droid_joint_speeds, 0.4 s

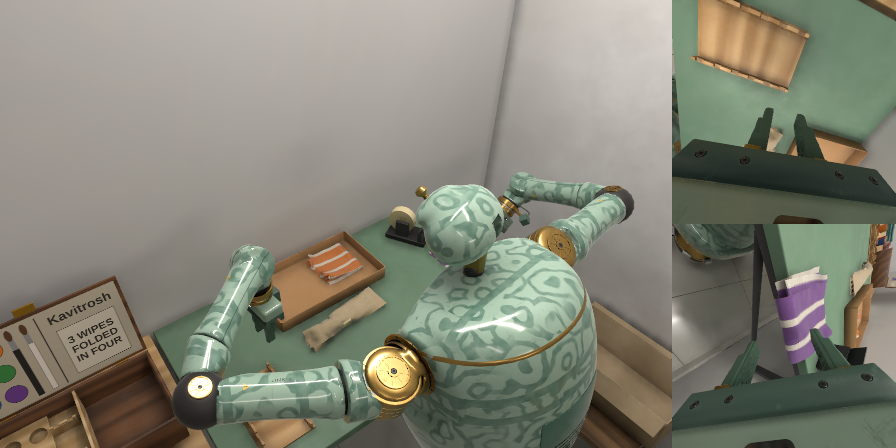R joints 136 96 -142 92 164 -86 11, 402 -432 10, 11 76 -64, 8 63 77, 71. L joints 122 64 -96 120 140 -115 6, 453 282 141, 1 -1 -100, 100 1 1, 31. Torso joints 198. Base. Camera -262 641 1087, 60 -49 -64, -65 -76 -4

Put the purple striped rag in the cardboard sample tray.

[-0.05, -0.05, -0.02, 0.14, -0.06, 0.22, -0.02, 0.36, 0.00, 0.00, 0.00, 0.00, 0.00, 0.00, 0.00, 0.72, 0.000, 0.000, 0.000, 0.000]
